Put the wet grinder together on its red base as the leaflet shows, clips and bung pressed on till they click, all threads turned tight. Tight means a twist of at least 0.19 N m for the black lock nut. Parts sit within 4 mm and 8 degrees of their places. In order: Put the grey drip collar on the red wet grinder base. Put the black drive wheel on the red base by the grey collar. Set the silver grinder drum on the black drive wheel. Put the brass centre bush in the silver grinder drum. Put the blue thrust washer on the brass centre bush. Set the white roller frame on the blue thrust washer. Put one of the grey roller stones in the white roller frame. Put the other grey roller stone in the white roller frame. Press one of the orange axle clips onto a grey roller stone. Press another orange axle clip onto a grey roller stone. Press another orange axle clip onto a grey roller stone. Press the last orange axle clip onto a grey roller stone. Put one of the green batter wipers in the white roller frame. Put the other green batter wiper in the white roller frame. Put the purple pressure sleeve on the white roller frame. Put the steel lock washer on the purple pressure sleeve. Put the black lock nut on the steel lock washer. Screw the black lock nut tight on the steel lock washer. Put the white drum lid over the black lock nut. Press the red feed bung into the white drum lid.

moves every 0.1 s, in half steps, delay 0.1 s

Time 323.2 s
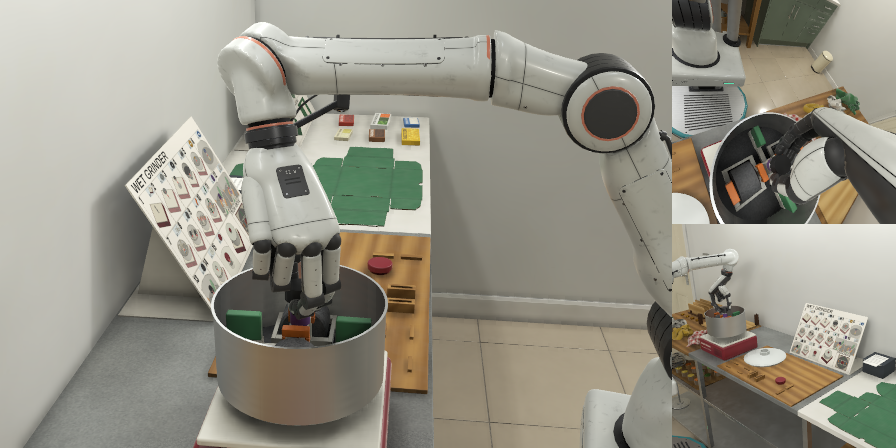C524 R489625477490596524539526412032t521540677i534594678m508592678r486557588l470556579e581561476

R502496501499542502500r500501496l500501497
R500496500499558502500r500501496l500501497
R499496502499574502500t502513496i499492498m500495498r499501496l500501497
R499496502501582503500t502514496m500494498r499501497l500501497
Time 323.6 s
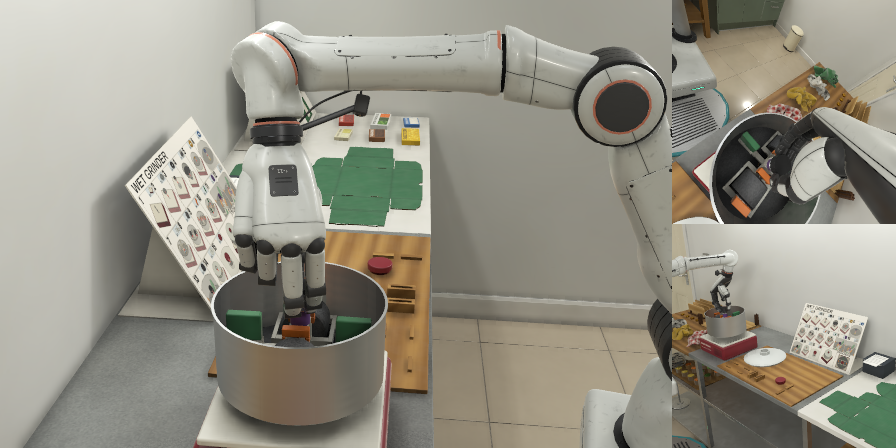C524 R489625477502596526499526404031t521540677i534594678m509592677r486558583l470558575e586558476

R499496502501584503500t503515496i499491498r499501497
R499496502500584504500r500502498l500501498
R498496504500584504500
R500496504500582504500
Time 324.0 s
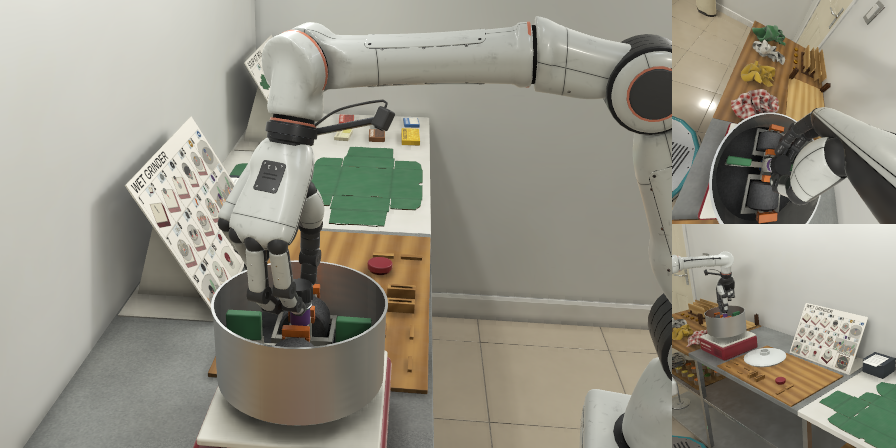C524 R489625478518596521441527424031t521540676i534593678m509592677r486560580l469559573e596554475

R501496503502578505500r499502499
R501496503503576503500
R503496503503576503500
R503496503503574503500
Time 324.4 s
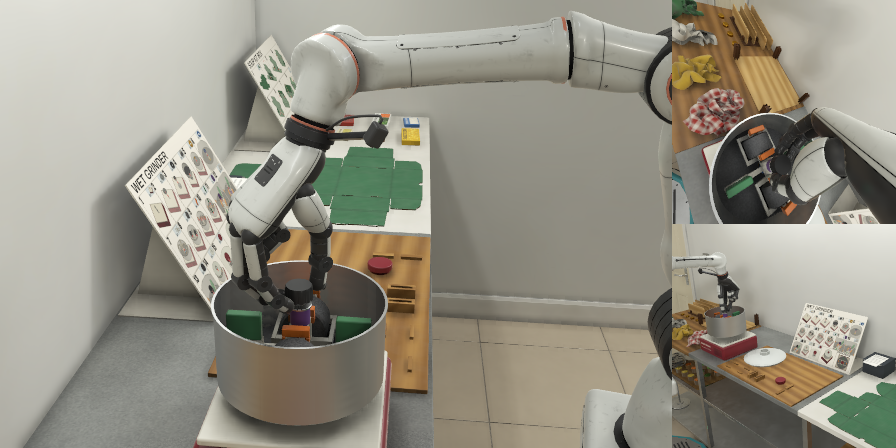C524 R489625478526596508408527471031t521540676i534593678m509592677r485561579l469559572e605552473

R503496503502574501500
R503496503502574501500
R503496503502576501500
R503496503502578501500
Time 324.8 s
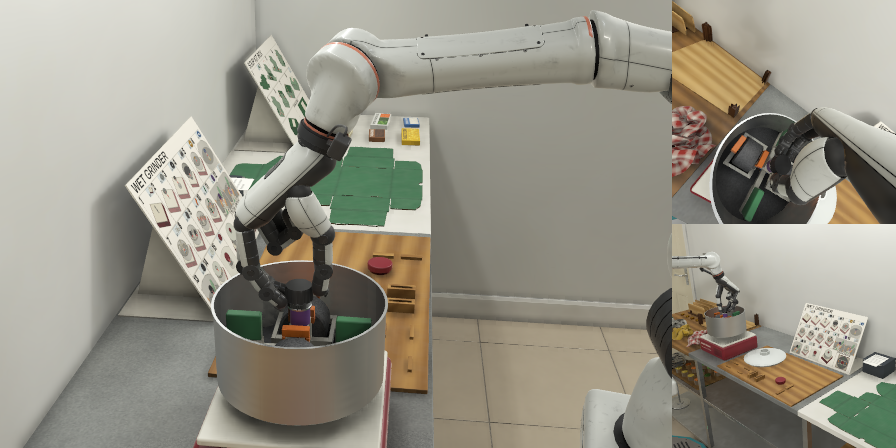C524 R489625478525597492407526525031t520540676i534593678m509592677r485561579l469559572e609551472

R503496503503580499500
R505496504503584499500t505515497
R505496503503592499500
R505496503502596496500
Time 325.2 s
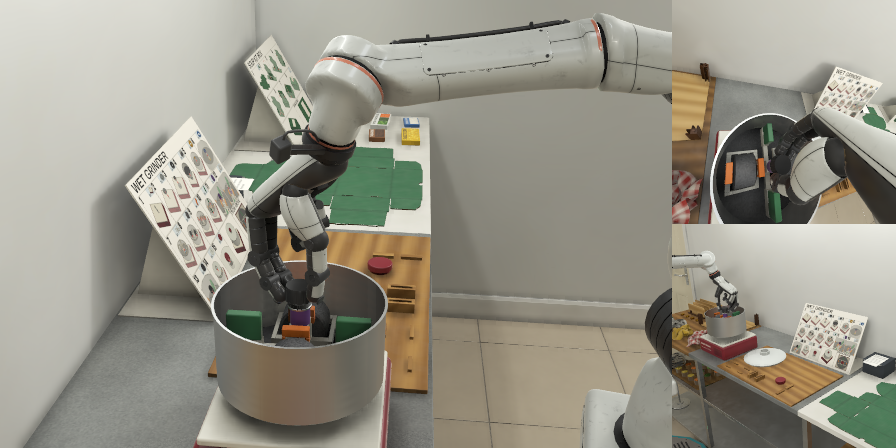C524 R490625478515597479441526577031t521540677i534593678m509592677r485561579l469559572e608551470

R504496502502598496500
R504498500501600498500
R506498501501602498500
R504496500500600496500
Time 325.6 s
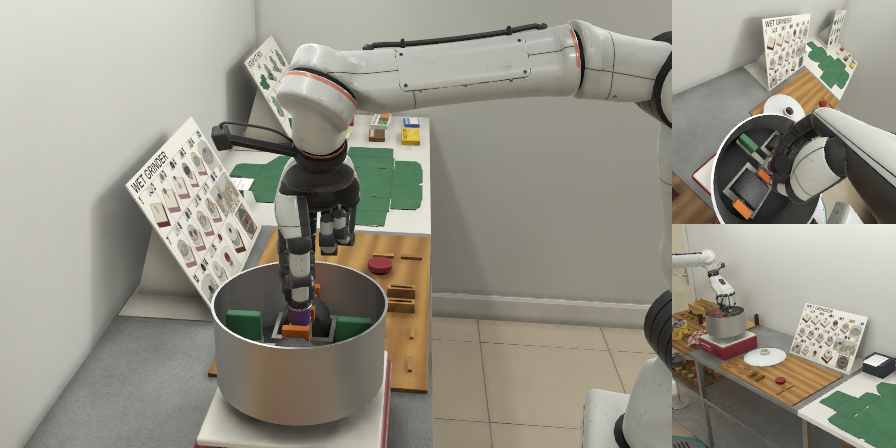C524 R490625478495597475511526596031t522540677i534594678m509592678r485561579l469559572e598553469

R505498498499602497500
R505498498499602497500
R505498498497600497500
R503498497496600498500
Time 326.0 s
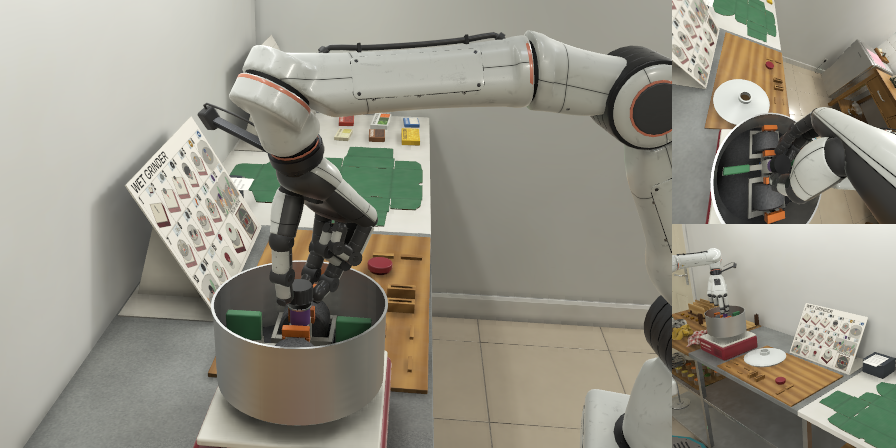C524 R490625477479597485575525561031t522541677i534594678m509592678r485561579l469559572e585558468

R503498497498600499500
R503498497498602499500
R503498497497600501500
R503498499497594501500
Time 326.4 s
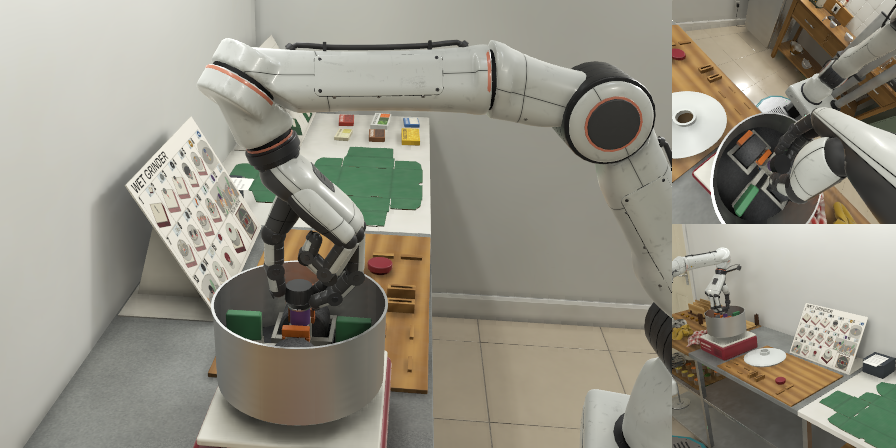C524 R490625477474597504596526492031t522541677i534594678m509592677r485561579l469559572e577563471

R503498499497578501500
R502498501497564503500
R502496501497546503500
R502496501497530503500
